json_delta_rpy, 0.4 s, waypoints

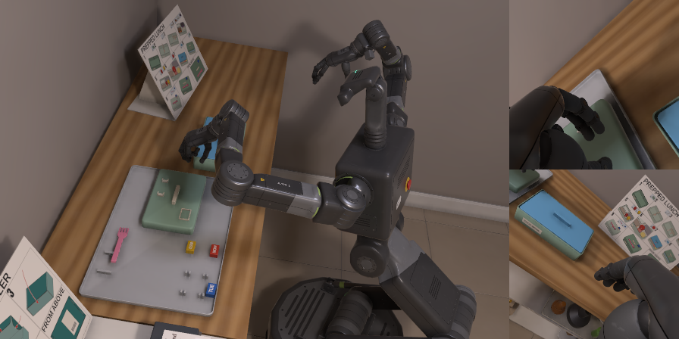R 311 -274 282, 0 0 -100, 94 34 0, 96, tips 15 -12 123, 21 106 124, 4 106 125, -13 107 122, -28 104 102. L 590 150 100, -1 6 -100, -94 -34 -1, 26, tips 15 -26 125, 23 -67 125, 6 -67 125, -10 -40 66, -21 -39 60. Base. Camera -129 1528 1321, 27 -73 -62, -89 -44 12

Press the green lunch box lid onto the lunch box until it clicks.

{"right": {"position": {"x": -0.2, "y": 1.1, "z": 0.1}, "thumb": {"thumb_x": 0.0, "thumb_y": 0.1, "thumb_z": 0.0}}, "left": {"position": {"x": -6.6, "y": 123.9, "z": -13.3}, "rotation": {"roll": -3.3, "pitch": -0.4, "yaw": 0.5}, "grip": 0.28, "thumb": {"thumb_x": 0.2, "thumb_y": 0.3, "thumb_z": 0.0}, "index": {"index_x": 0.0, "index_y": -0.4, "index_z": 0.0}, "middle": {"middle_x": -0.1, "middle_y": 0.3, "middle_z": -0.1}, "ring": {"ring_x": 0.0, "ring_y": 0.0, "ring_z": -0.3}, "little": {"little_x": 0.2, "little_y": 0.0, "little_z": 0.0}}, "base": {"forward": 0.0, "left": -0.2, "turn_left": 0.0}}
